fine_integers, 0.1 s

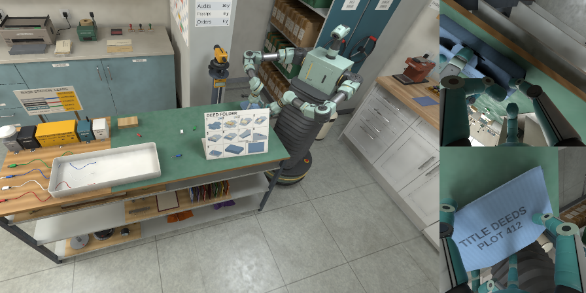R 402 -273 50, -27 -14 -95, -94 -15 29, 128, tips 0 -99 137, 39 23 147, -62 37 146. L 403 -143 43, 27 -43 -86, -46 73 -51, 10, tips 0 0 146, 17 -9 108, -16 -10 108. Base. Camera 1660 519 1162, -51 -43 -74, -72 69 10
40175,-27254,4959,21787,-18353,-1713,12828,0,-9893,13719,3941,2280,14712,-6189,3671,14579,40320,-14285,4276,-8001,27835,-7658,966,0,-25,14647,1706,-929,10778,-1605,-983,10849,0,0,0

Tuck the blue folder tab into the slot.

41231,-26630,4682,23120,-16604,-749,12701,0,-9924,13664,3851,2186,14699,-6152,3657,14602,40100,-14207,3817,-8059,27905,-7564,1539,0,928,15108,1699,-918,10786,-1614,-991,10842,-5,-7,-1
